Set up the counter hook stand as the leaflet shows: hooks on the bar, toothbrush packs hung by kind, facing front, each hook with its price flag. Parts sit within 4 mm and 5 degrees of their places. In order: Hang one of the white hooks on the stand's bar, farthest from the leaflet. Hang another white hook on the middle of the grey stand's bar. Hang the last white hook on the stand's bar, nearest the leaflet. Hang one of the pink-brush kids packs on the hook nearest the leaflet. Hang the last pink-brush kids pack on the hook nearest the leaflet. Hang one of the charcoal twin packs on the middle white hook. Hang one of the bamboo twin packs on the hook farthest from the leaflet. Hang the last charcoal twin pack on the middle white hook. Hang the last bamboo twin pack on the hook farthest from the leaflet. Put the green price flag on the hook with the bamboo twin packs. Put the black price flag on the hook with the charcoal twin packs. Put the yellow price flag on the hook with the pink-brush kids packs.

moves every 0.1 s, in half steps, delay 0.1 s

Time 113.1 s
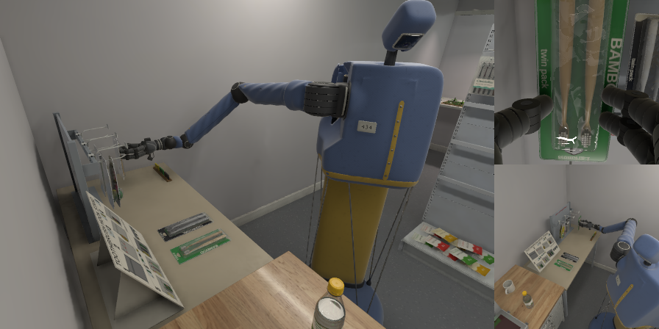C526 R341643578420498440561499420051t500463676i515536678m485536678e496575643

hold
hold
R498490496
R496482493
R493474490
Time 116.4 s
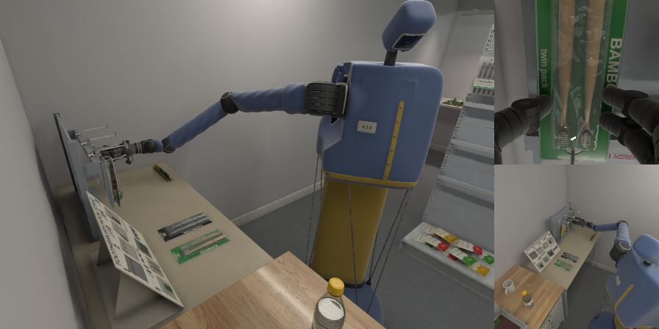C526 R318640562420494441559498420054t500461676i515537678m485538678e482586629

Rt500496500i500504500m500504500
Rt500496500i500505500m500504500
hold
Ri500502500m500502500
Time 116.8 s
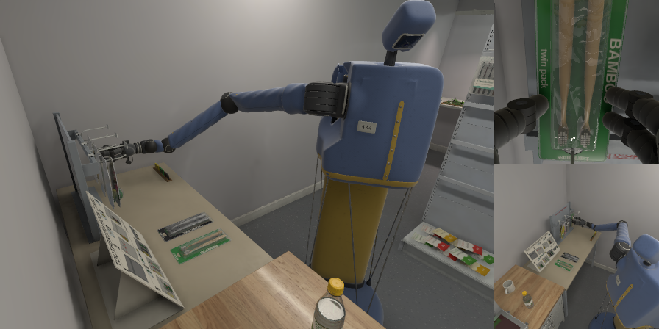C526 R318640562420494441559498420062t500457676i515542678m485541678e482586629

hold
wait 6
R520496511
R539496526
R559496542501500499500
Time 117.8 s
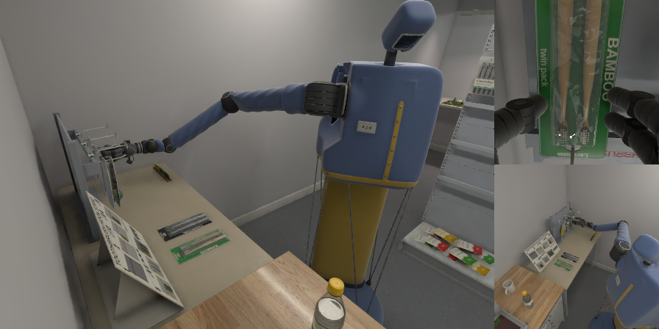C526 R320640564419494441559499419064t500456676i515543678m485543678e483586630

R571494547503498497500
R583490548505498494500e558470555
R590486536507498490500e564454558
R587484510510498487500
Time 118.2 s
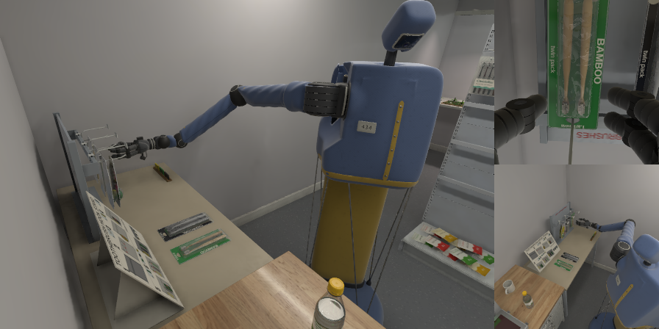C526 R336639573419499441559499419064t500456676i515543678m485543678e494579641

R577486488512498484500
R571488471515498481500
R571492460518498478500
R574496451518498475500
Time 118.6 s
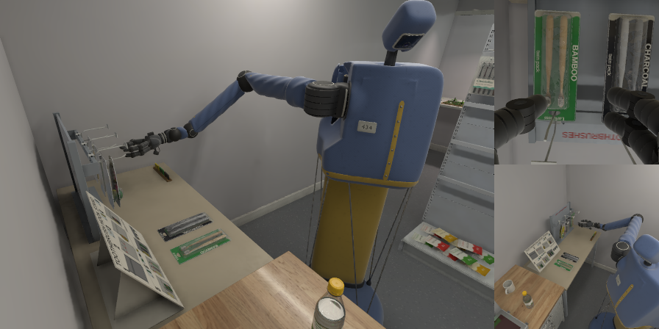C526 R352637571420514441559499419064t500456676i515543678m485543678e504560650

R577502441520498473500
R583508432523498470500
R586514427525498468500
R583518424525500468500
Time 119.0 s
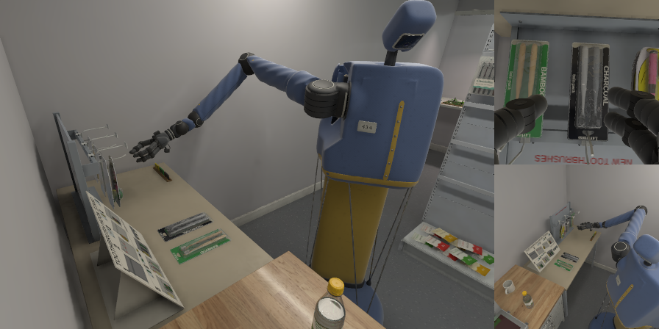C526 R368638559426538445559499419064t500456676i515543678m485543678e506537649

R580522421525500468500
R575524420523498467500
R574528419523498467500
R573530417525498468500e443454435
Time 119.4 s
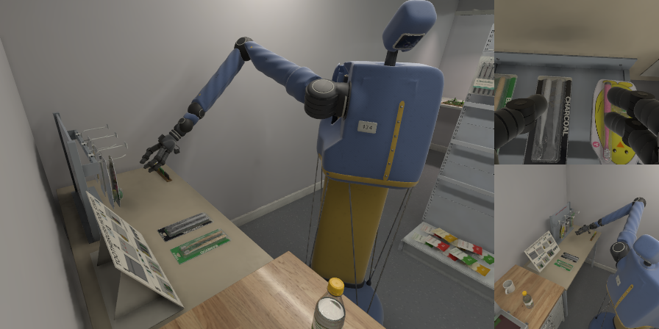C526 R383643545435559452559500419064t500456676i515543678m485543678e501517640

R573532417525498468500
R570532417523498467500
R568534416523500467500
R567536415523500470500
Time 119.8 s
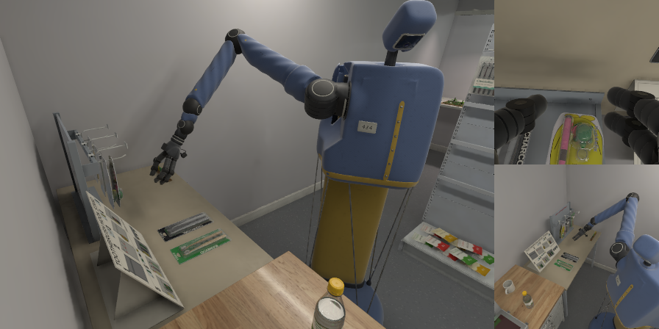C526 R401652527453581465560500420064t500456676i515543678m485543678e490508626

R568538413523500470500
R564540415523500470500
R564540415522500468500e413556412
R563540416522500468500e415568415
